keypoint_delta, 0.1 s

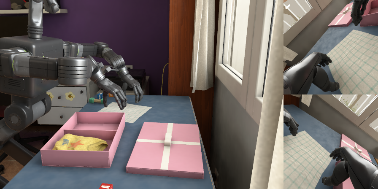R -134 383 1160, 2 100 8, 97 -1 -23, 70, tips 15 4 124, 21 89 125, 4 90 125, -12 90 122, -27 91 108. L -66 419 1369, -2 100 -5, -83 1 56, 70, tips 15 -4 124, 21 -89 126, 4 -89 125, -13 -90 122, -27 -88 110. Base. Camera 469, 0 28 96, 100 1 0

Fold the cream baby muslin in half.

R491518519506502495495501491t500500500i500500500m499500499r500500500l500501500 L500501500501500491501501508t500500500i500500500m500500500r500500500l499496499 B500500500
